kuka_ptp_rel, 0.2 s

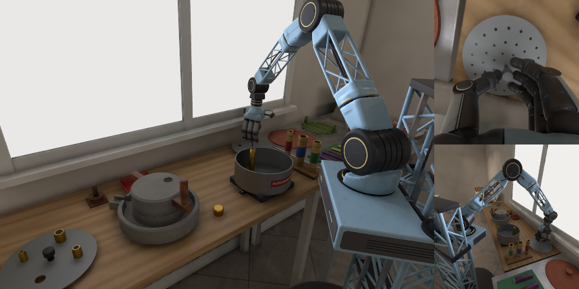R joints 62 40 8 98 -3 44 -126, 450 -560 80, 2 6 -100, 31 95 7, 19, tips 0 -21 174, 30 15 176, 0 22 178, -30 15 176. Torso joints 524. Camera 362 797 657, 19 -89 -42, -98 -21 2

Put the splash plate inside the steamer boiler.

PTP_REL {A1 0.06, A2 -0.40, A3 0.04, A4 0.28, A5 0.02, A6 0.11, A7 -0.02}
GRIP(4.1)
